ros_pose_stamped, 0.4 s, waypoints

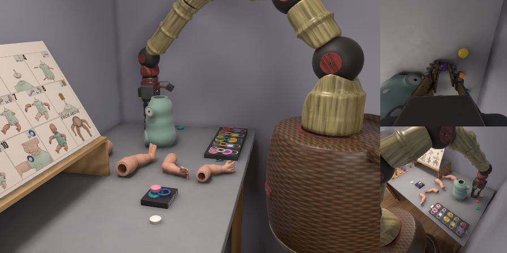R 567 -423 23, -1 1 -100, -24 -97 -1, 26. Base. Camera 460 936 437, -3 -96 -29, -100 4 -1
pose: {position: {x: 0.5665, y: -0.4228, z: 0.0226}, orientation: {x: -0.993, y: 0.119, z: 0.003, w: 0.004}}
gripper: {position: 0.0263}
base: {forward: 0.0000, left: 0.0000, turn_left: 0.000}

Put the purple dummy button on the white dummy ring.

pose: {position: {x: 0.5664, y: -0.4230, z: 0.0255}, orientation: {x: -0.993, y: 0.119, z: 0.002, w: 0.004}}
gripper: {position: 0.0146}
base: {forward: -0.0001, left: -0.0002, turn_left: 0.000}
